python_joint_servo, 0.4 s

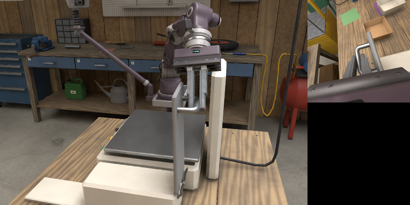R joints -14 49 34 37 -46 60 41, 764 188 326, 67 9 -74, -1 -99 -12, 13. Camera 1368 242 570, -90 -23 -36, -24 97 -2
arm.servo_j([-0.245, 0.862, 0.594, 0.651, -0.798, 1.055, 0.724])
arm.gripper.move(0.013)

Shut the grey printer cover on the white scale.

arm.servo_j([-0.055, 0.833, 0.750, 0.720, -0.699, 1.015, 0.655])
arm.gripper.move(0.000)
